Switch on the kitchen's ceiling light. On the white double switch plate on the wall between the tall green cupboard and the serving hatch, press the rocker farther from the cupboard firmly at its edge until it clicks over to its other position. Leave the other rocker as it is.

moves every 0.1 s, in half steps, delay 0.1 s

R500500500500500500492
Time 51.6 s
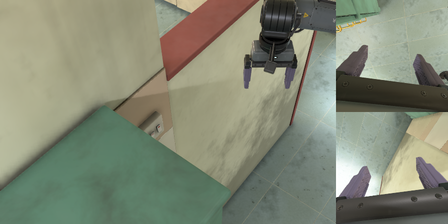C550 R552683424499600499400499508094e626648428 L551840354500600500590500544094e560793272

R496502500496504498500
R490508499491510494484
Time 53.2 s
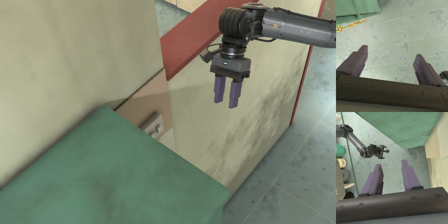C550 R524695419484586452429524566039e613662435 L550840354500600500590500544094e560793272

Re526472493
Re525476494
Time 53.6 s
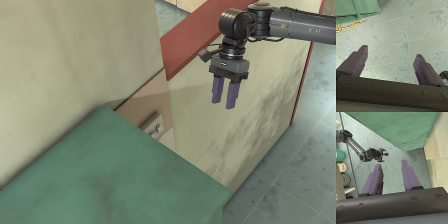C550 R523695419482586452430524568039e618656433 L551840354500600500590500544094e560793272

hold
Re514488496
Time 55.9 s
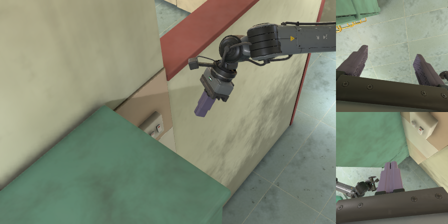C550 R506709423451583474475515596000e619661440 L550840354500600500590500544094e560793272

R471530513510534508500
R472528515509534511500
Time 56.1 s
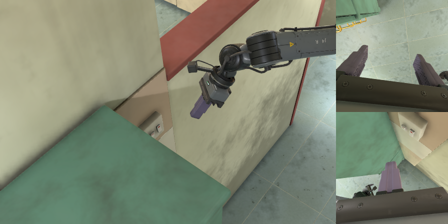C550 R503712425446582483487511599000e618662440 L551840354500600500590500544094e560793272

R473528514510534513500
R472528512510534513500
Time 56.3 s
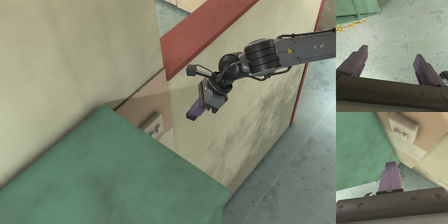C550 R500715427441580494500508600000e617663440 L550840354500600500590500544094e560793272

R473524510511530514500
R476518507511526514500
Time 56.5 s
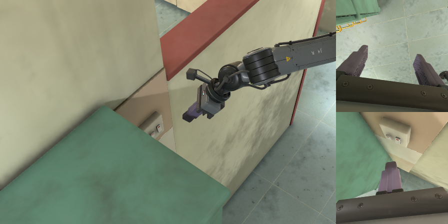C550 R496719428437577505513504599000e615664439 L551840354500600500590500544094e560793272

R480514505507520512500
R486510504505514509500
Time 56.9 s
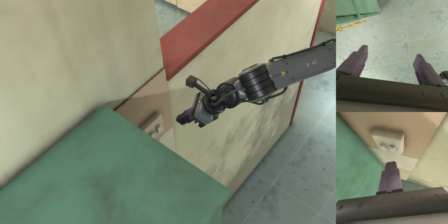C550 R492722429432571519528500596000e611665436 L550840354500600500590500544094e560793272

hold
hold
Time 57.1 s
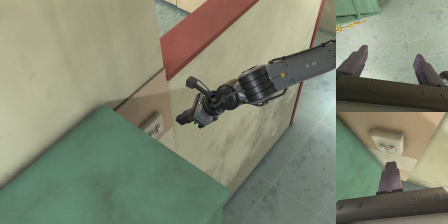C550 R492722429432571520528500596000e611665436 L551840354500600500590500544094e560793272

R490526499
R479552496
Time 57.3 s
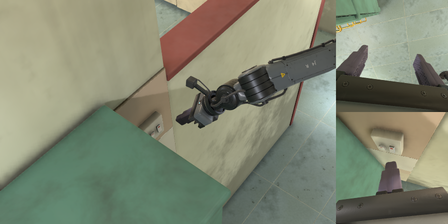C550 R492722429432570520528500596000e611665436 L551840354500600500590500544094e560793272

R472568496
R464570499
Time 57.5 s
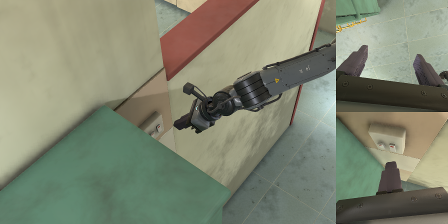C550 R489729429432571520528500596000e608668436 L551840354500600500590500544094e560793272

R461562505
R461546510
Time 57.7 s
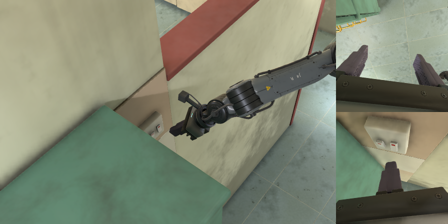C550 R485737429432571520528500596000e604673435 L551840354500600500590500544094e560793272

R467524515
R476510517e483512487
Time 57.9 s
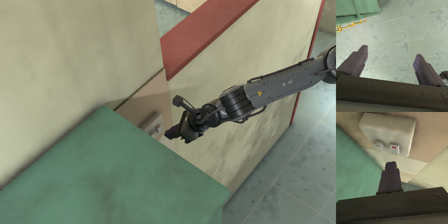C550 R481742430432571520528500596000e600677434 L550840354500600500590500544094e560793272

R480500517
R483498515
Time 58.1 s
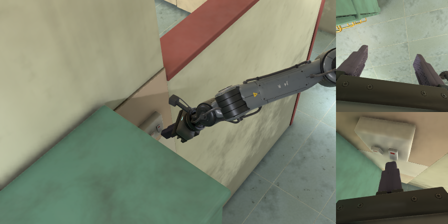C550 R478742432432571520528500596000e598679432 L550840354500600500590500544094e560793272

R489498509
hold
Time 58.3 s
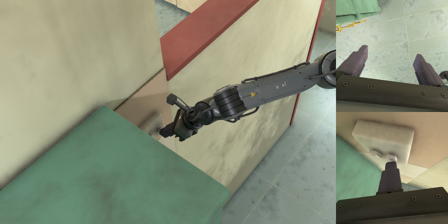C550 R477742433432571520528500596000e597680431 L551840354500600500590500544094e560793272

hold
R515494491
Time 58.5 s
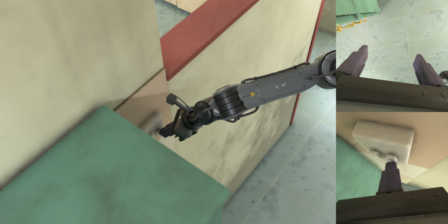C550 R477742433433571520528500596000e597680431 L551840354500600500590500544094e560793272

R537486477501500502540
R554462474500500500540
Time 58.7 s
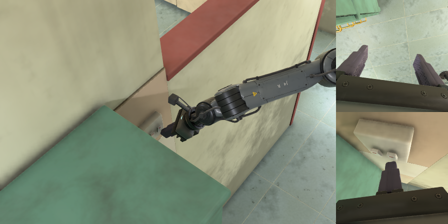C550 R479741432432571520528500596000e598679432 L550840354500600500590500544094e560793272

R562434478500500500540
R566418481500500500540
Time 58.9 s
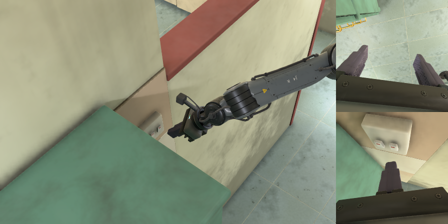C550 R486736429432570520528500596000e602674435 L551840354500600500590500544094e560793272

R566418481499500498540e558440506
R557430481499500498540
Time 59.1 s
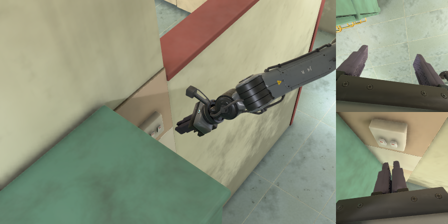C550 R493727427432570520528500596016e609668437 L550840354500600500590500544094e560793272

R545444486499500498540
R525468491499500498540
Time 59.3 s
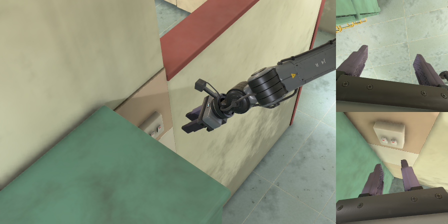C550 R499720425432570520528500596045e614662437 L551840354500600500590500544094e560793272

R508488498500500500540
R502500499500500500528
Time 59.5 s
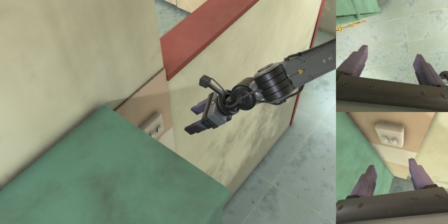C550 R501717424432571520528500596074e617660437 L551840354500600500590500544094e560793272

hold
hold
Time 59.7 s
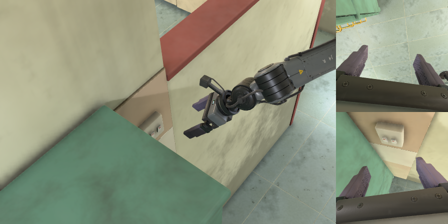C550 R501717424432571520528500596094e617660437 L551840354500600500590500544094e560793272

hold
hold
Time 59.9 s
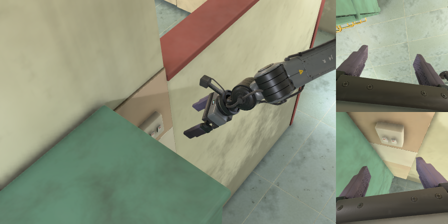C550 R501717424432571520528500596094e617660437 L551840354500600500590500544094e560793272

hold
hold
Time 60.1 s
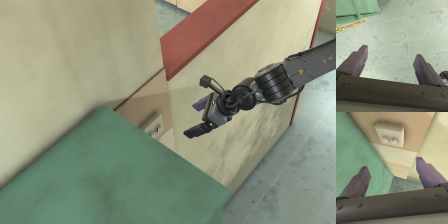C550 R501717424432571520528500596094e617660437 L551840354500600500590500544094e560793272

hold
hold
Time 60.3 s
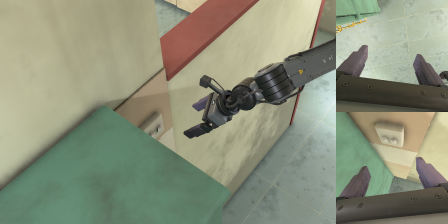C550 R501717424432571520528500596094e617660437 L551840354500600500590500544094e560793272

hold
hold
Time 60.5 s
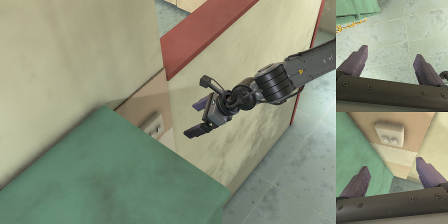C550 R501717424432571520528500596094e617660437 L551840354500600500590500544094e560793272

done
